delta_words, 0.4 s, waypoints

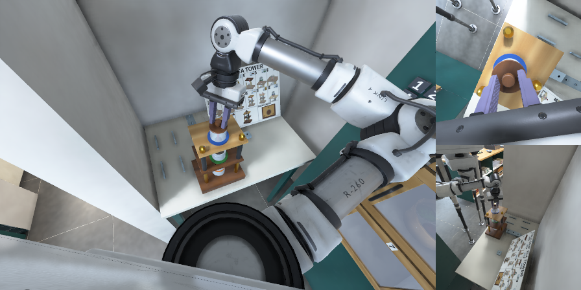R 2 371 358, -11 98 -18, -87 0 50, 30. Base. Head 9 54. Camera 1448, 0 81 59, 100 0 0

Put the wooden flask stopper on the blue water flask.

R up 6 tipaway 0 open 4 B500500500
